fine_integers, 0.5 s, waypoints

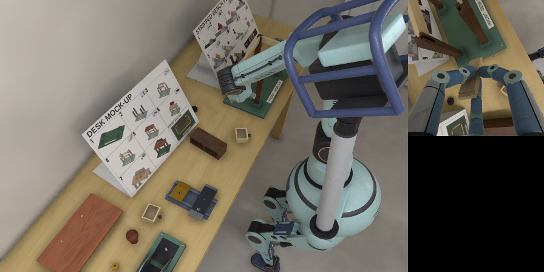R 323 -99 170, 2 -61 -79, -50 68 -53, 8, tips 0 -10 146, 9 7 144, -12 8 145. Base. Camera 15 799 1167, 28 -52 -80, -88 -47 1
32301,-9872,17050,7465,-27358,9408,753,0,-967,14565,913,712,14445,-1170,777,14537,0,0,0

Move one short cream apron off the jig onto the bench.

30445,-2820,13993,12147,-21950,8258,0,-100,-141,14123,721,576,14343,-461,-123,14037,0,-1,0
